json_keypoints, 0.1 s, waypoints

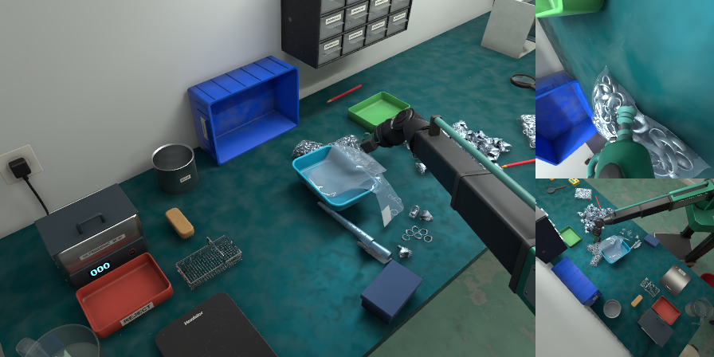R 929 326 12, 31 64 -70, -36 -61 -71, 40. Camera -63 425 798, 72 12 -68, 13 -99 -4
{"arm": {"points": [891.6, 249.3, 96.6, 939.3, 344.4, 33.5, 917.9, 307.9, -9.1]}}

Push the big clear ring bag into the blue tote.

{"arm": {"points": [909.0, 280.7, 96.5, 948.9, 379.0, 32.9, 928.0, 341.9, -9.3]}}
